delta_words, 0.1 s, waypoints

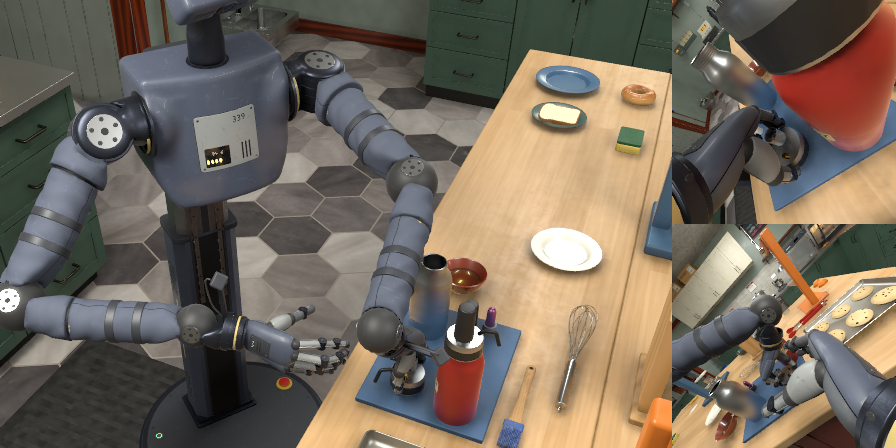R -12 941 977, 84 17 52, 53 0 -85, 96, tips 15 -10 124, 21 101 126, 4 103 126, -13 104 122, -28 102 103. L 138 1065 986, 0 100 0, -48 0 -88, 56, tips 15 -11 124, 24 -82 125, 6 -81 125, -10 -40 63, -22 -40 56. Base. Camera 1106, 0 59 81, 100 -1 0

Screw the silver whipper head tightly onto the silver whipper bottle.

R right 68 down 25 away 60 close 1t500500500i500502499m500500500 L right 12 up 87 away 13 cw 13 close 16t502463492i498520497m499520495r500500495l500499497 B500500500
